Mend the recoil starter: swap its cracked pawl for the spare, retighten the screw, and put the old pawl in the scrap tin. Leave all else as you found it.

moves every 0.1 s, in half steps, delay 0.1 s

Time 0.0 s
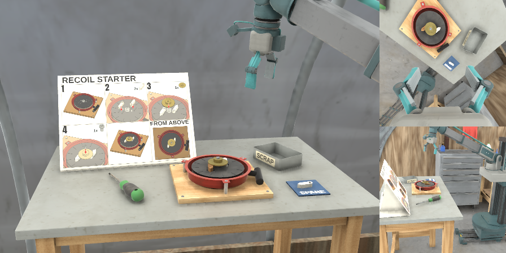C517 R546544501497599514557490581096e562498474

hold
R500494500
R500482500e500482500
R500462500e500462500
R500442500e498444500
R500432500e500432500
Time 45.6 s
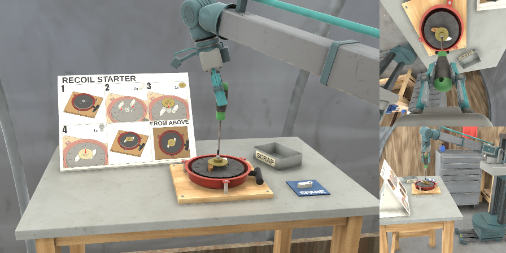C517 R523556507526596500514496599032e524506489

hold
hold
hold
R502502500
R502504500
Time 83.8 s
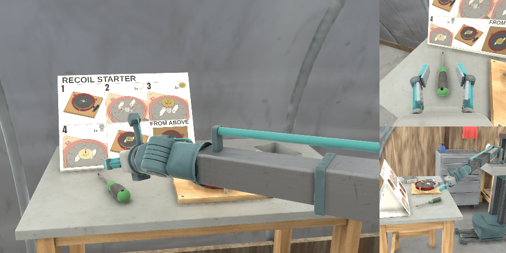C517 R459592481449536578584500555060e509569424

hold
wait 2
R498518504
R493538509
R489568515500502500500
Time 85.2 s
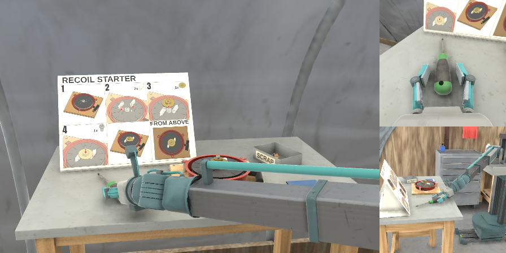C517 R456613484449536578584500554060e506588427

R500502500500500500460
R500500500500500500460
R500500500500500500460
R500500500500500500460
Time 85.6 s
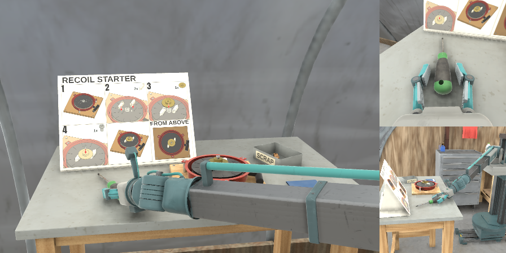C517 R456613484449536578584500554047e506588427

R500500500500500500460
R500500500500500500466
hold
hold
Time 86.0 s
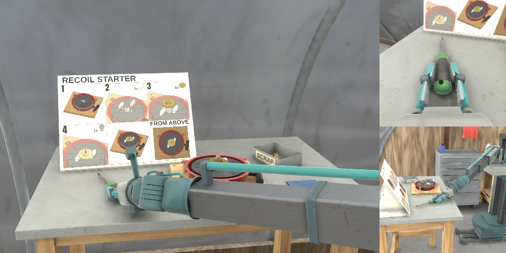C517 R456613484449536578584500554032e506588427

hold
hold
R500480498498500498500
R502456498496500496500
R502418496492500495500
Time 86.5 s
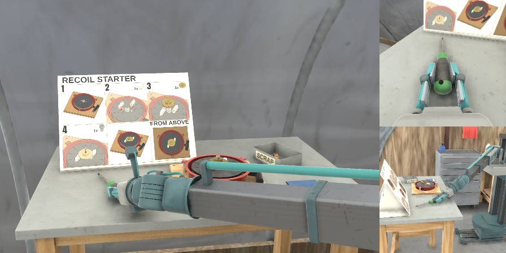C517 R456612484449537578584500554032e506588427

R504390496491500493500
R506370494487500491500
R512360495487500491500
R529360492483500491500
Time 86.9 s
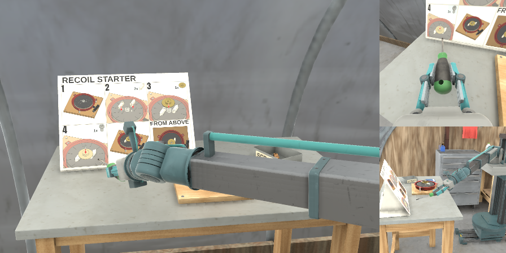C517 R457594484452544576584500554032e506567428

R547366494479504490500
R560374499465510487500
R570382504449516486500
R584394509437520485500
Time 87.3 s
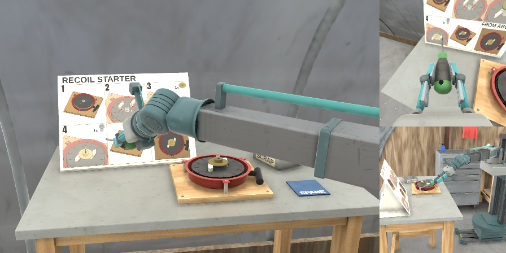C517 R464576483456555571586502551032e509549429

R599404514431524483500
R613416523429524482500
R620424532429526482500
R623432542427526482500
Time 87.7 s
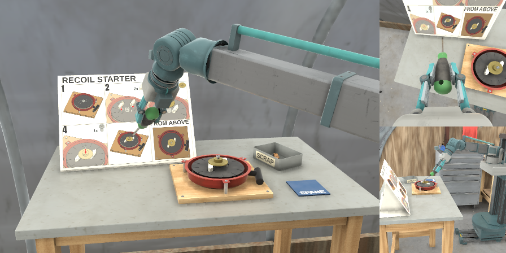C517 R481560486471583548592511537032e517518444

R624438550427526482500
R626444556427526482500
R626454562429526482500
R627462568429526480500
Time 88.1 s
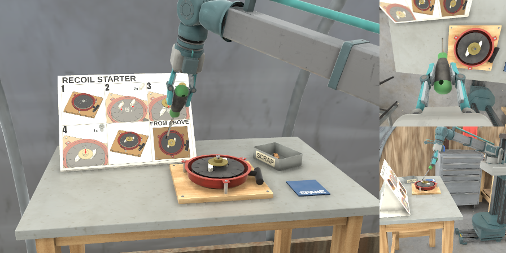C517 R500551494484597517597513519032e526502467

R625472572431524481500
R607482573435524483500
R585490569443522485500
R564506549459516489500
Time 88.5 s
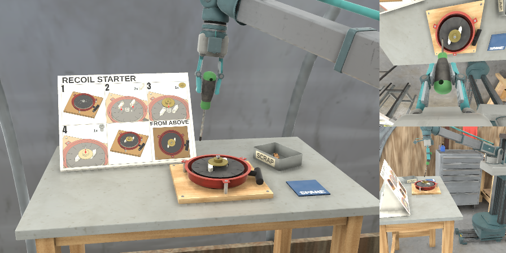C517 R516548504492598484600508503032e536498494

R550522530
R537536511
R524540504
R512532501
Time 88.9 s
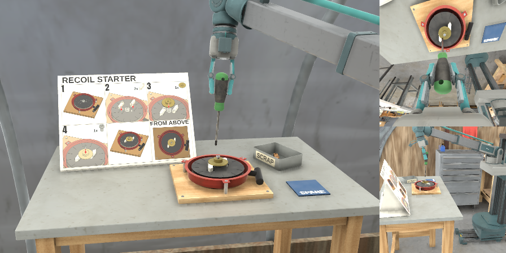C517 R523551508495596474600505499032e540501503

hold
hold
hold
hold
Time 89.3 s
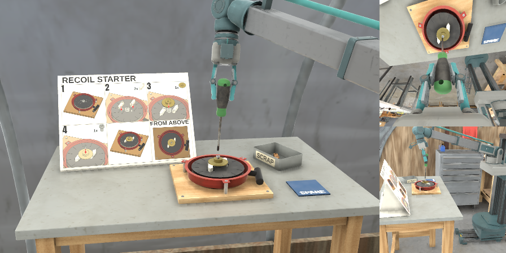C517 R524554508495597474600505499032e541505503

R500508500
R502514500
R502518500
R502516500
R500514500
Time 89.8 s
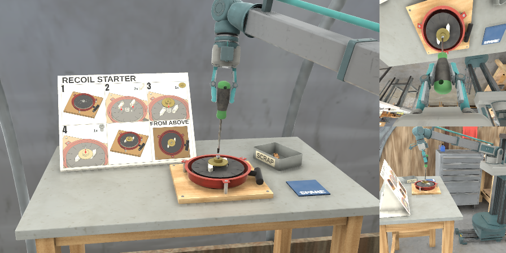C517 R524556508495596474600505499032e541506503

R500514500
R500514500
R500514500
hold
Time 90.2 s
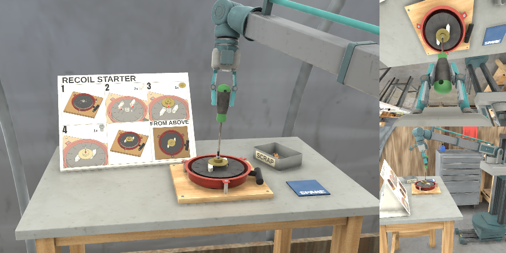C517 R524558508495596474600505499032e541508503

R500508500
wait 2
R496510506496528496500
R493510509490558495500
R493510511488600495500
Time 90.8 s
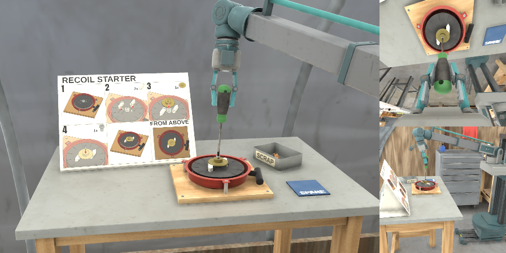C517 R524558508494596474600505497032e541509503

R495510510490630495500
R498510504492652495500
R500510498496664498500
R502510496498668500500
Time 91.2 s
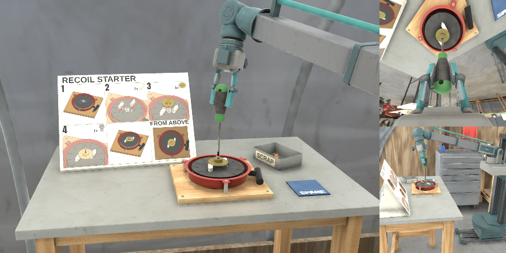C517 R523558509479595478576501434032e550509501

R502510494498670500500
R500510494498670500500
R498510494498670500500
R496510494498670500500
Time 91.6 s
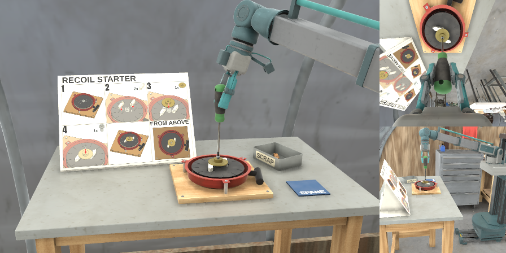C517 R523558508469595498509501400032e555510490

R496510494498670500500
R494510496498670500500
R494510498498668500500
R494510500498668500500
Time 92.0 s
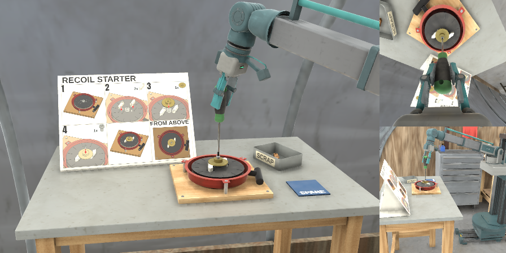C517 R523558507479595523428501430032e550510476

R492510499498670500500
R492510501500670500500
R492510501500670500500
R494510504500670500500
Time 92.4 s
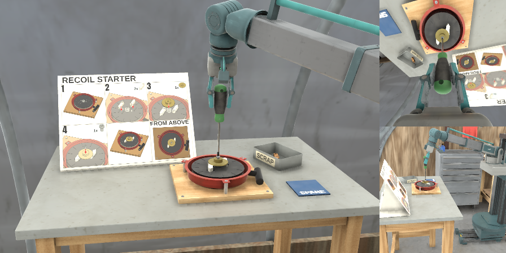C517 R521558507507595530402500521032e532510473

R496510506500670500500
R498510504500670504500
R502510500502666506500
R508510495505648510500
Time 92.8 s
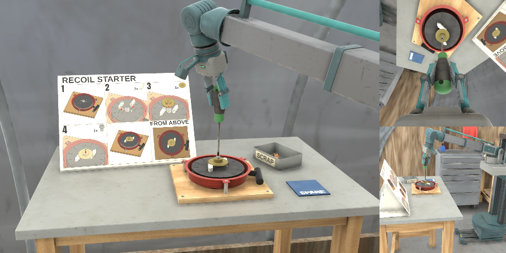C517 R521558508526595517445500583032e523509481

R511510491507622511500
R509510491505582508500
hold
hold
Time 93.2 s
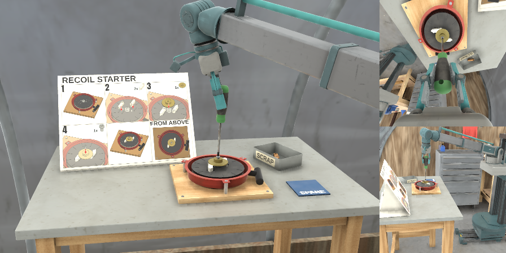C517 R522558507526596500514496599032e524509489

hold
hold
hold
R500498502
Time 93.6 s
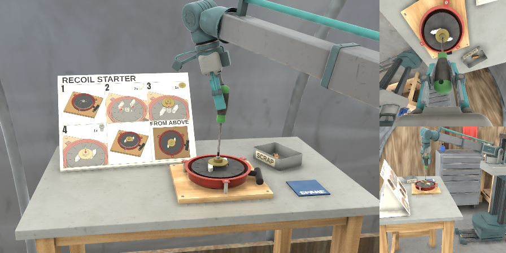C517 R522558506526597499519496598032e524509489

R500488502498496500500
R496484506496474496500
R493484508494444494500
R491490507495404490500
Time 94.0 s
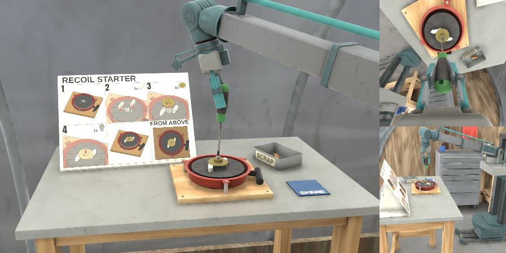C517 R522557507527596500509497600032e523507489

R489498507495370490500
R494500504497348492500
R498498498498338496500
R504498496500334498500
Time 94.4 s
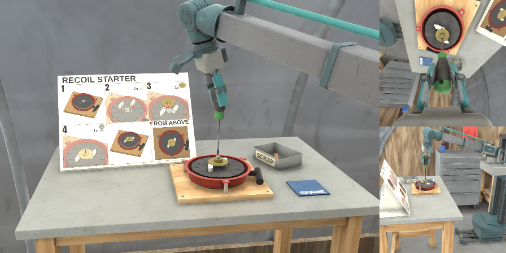C517 R521556508525595518441500581032e524508480

R506500496500332498500
R506500498502332498500
R506500498502332500500
R506498498502332500500
